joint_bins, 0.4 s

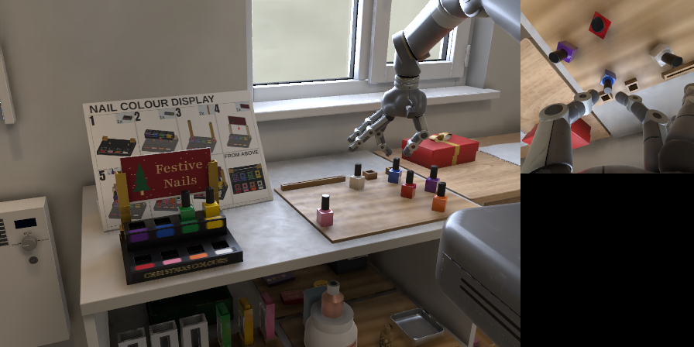R joints 12 63 0 50 -21 69 -99, 821 -163 906, 13 -5 -99, 35 94 0, 28, tips 0 -26 176, 30 125 157, 0 25 178, -30 125 156. Torso joints 775. Camera -232 450 1260, 92 -20 -34, -21 -98 -1

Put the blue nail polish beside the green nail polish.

128 135 129 128 129 121 130 18 128 134 128 128 128 128 128 123 128 128 128 128 128
